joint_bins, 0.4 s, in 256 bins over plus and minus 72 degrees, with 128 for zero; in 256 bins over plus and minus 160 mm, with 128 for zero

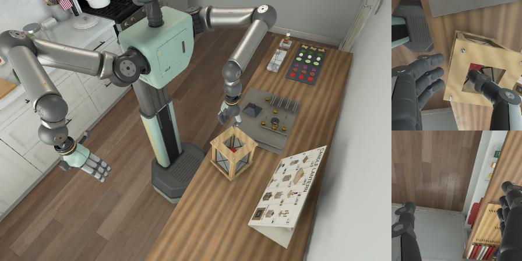R joints 40 138 -50 121 -71 30 67, 201 -594 423, 1 0 -100, 91 41 1, 126, tips 0 -75 145, 23 74 147, 0 74 147, -23 74 147. L joints 106 14 -111 111 -69 7 3, 438 20 260, 1 0 -100, 100 -6 1, 37, tips 0 27 144, 23 -27 147, 0 -28 146, -23 -27 146. Torso joints 930. Base. Camera 810 -639 1188, -41 44 -80, 78 62 -6

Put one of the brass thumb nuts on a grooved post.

128 128 128 127 128 128 127 255 128 128 128 128 128 128 128 128 128 128 128 128 125 151 119 140 131 117 142 71 128 137 130 128 125 128 128 126 129 128 125 128 128 128 128 128
